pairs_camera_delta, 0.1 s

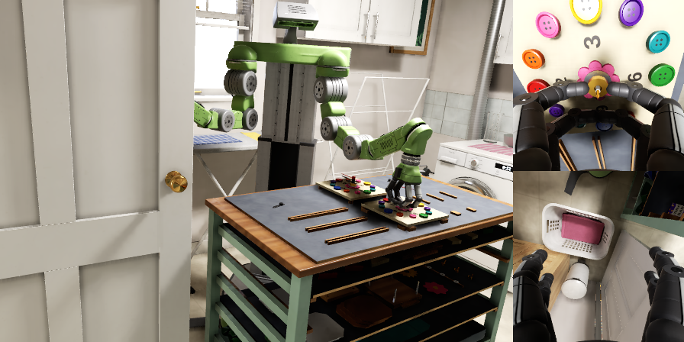R -322 -29 1646, -6 96 27, 72 23 -65, 126, tips 18 -74 147, 18 74 147, -18 74 147, -18 -74 147. L 479 120 1437, -12 96 24, 37 27 -89, 18, tips 19 16 130, 18 -18 130, -18 -6 126, -18 6 126. Base. Camera 522, 6 -96 -27

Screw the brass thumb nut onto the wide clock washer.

R: position x=+0 y=+0 z=+0 rotation rx=+0.0 ry=+0.0 rz=-0.1 thumb thumb_x=+0 thumb_y=+0 thumb_z=+0 index index_x=+0 index_y=+0 index_z=+0 middle middle_x=+0 middle_y=+0 middle_z=+0 ring ring_x=+0 ring_y=+0 ring_z=+0 | L: position x=-1 y=-3 z=+9 rotation rx=-1.8 ry=+28.8 rz=+8.2 grip=-15 thumb thumb_x=-1 thumb_y=-13 thumb_z=-7 index index_x=+1 index_y=+22 index_z=-13 middle middle_x=+0 middle_y=+9 middle_z=-6 ring ring_x=+0 ring_y=-9 ring_z=-6 | base forward=+0 left=+0 turn_left=+0.0
